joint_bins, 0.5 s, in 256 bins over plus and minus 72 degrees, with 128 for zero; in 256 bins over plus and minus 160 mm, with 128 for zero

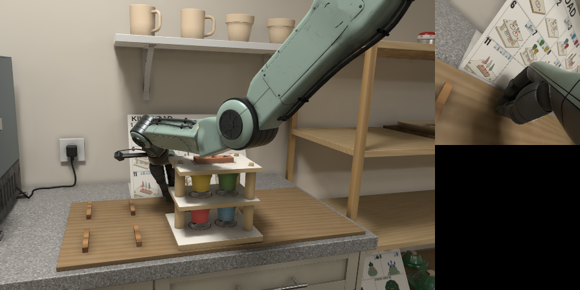R joints 2 37 49 -42 -68 55, 760 -147 47, -11 -21 -97, 64 -76 9, 0, tips 19 49 148, 31 63 150, 8 65 150, -14 49 74. Torso joints 825. Base. Camera -67 548 426, 65 -73 -20, -74 -67 4

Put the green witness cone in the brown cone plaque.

128 126 140 130 120 121 0 128 128 128 128 128 128 128 128 128 128 129 125 128 128 128 128
